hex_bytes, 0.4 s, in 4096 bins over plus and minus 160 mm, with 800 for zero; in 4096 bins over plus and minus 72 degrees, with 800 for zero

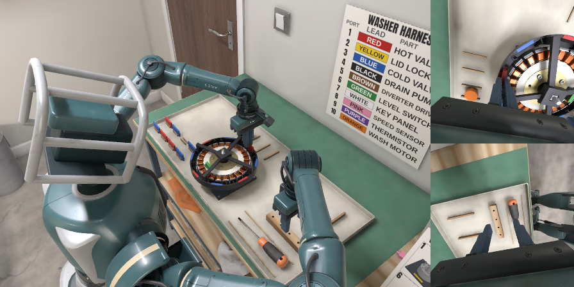R 146 721 487, -1 100 1, -83 0 -56, 46. L 57 772 848, 0 100 -1, -84 0 -55, 5. Base. Camera 878, -5 67 74, 100 7 0

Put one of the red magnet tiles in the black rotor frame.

80080080080080080095B7F97FF8628017F9800FFF800800800
